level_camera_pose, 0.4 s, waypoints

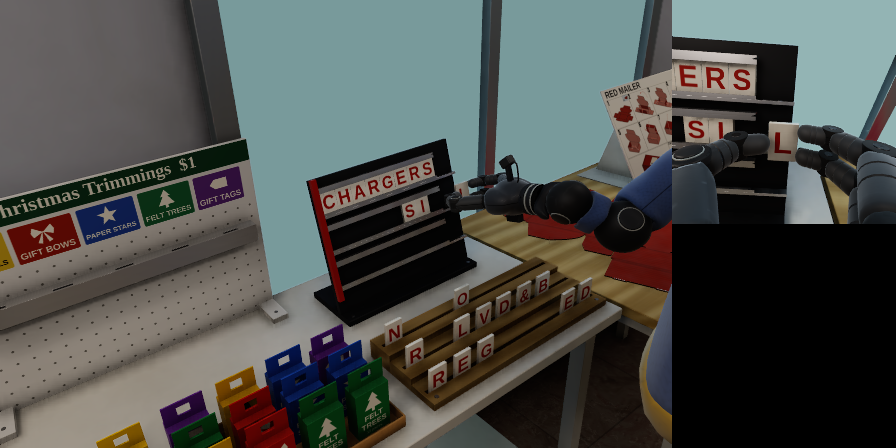R 237 465 1070, -53 22 82, 84 0 55, 30, tips 0 -28 158, 15 25 160, -15 25 160. Camera 627, -4 43 90, 100 9 0
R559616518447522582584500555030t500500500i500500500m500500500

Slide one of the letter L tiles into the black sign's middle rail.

R557617521446523581583500555015t500503499i500497499m500497499
